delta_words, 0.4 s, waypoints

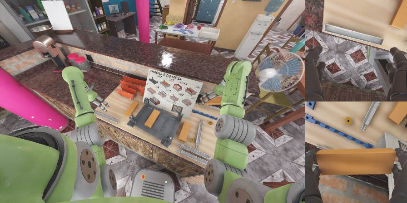R 417 539 438, 1 100 3, -100 1 -4, 126, tips 18 -81 142, 18 80 142, -18 80 143, -18 -81 142. L -380 553 402, 0 100 0, 99 0 -17, 126, tips 18 74 147, 18 -74 147, -18 -74 147, -18 74 147. Base. Camera 1667, 0 78 63, 100 0 0

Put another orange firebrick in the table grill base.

R left 91 down 2 near 41 tipaway 1 ccw 17t500529508i500456509m500454508r500547509 L left 1 tipaway 0 B500500500
